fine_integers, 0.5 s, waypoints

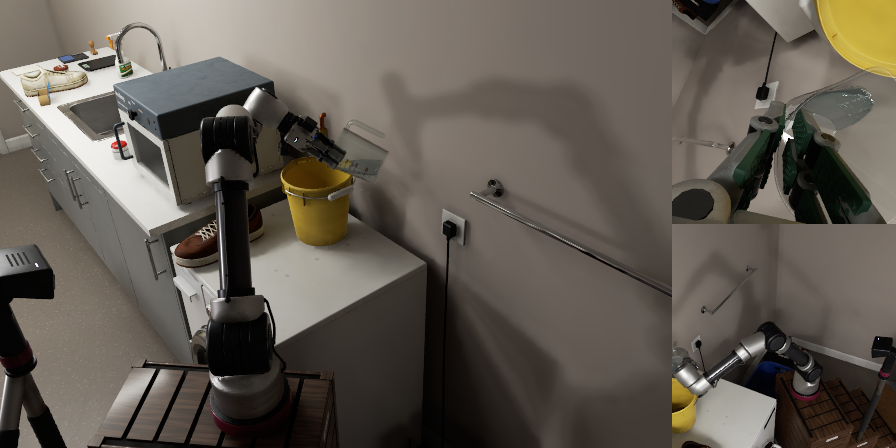R 874 -204 322, -7 -80 -59, 99 -12 4, 10. Camera -628 -450 1089, 83 14 -54, 13 -99 -5
87389,-20401,32155,17790,15440,-8602,1036

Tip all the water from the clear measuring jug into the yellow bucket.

88373,-18993,32329,16529,14466,-9911,34
